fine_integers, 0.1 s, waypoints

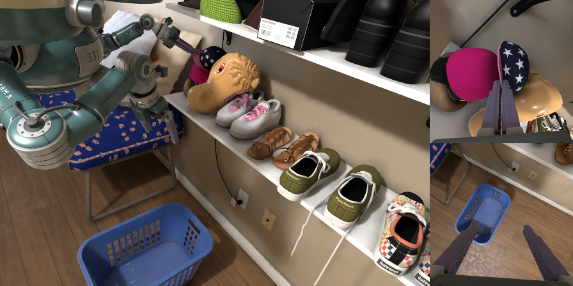R 329 -47 1014, 16 38 -91, 93 -37 1, 80. L 320 522 1086, 85 23 -47, 52 -28 81, 2. Camera 498 -675 1421, -3 84 -55, 99 11 12
32930,-4681,101443,-23660,-16091,-5226,8000,32024,52215,108588,17957,15438,12818,181

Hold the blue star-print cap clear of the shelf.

32922,-4663,101443,-23657,-16091,-5233,8000,29280,50205,109221,17692,15198,13188,18
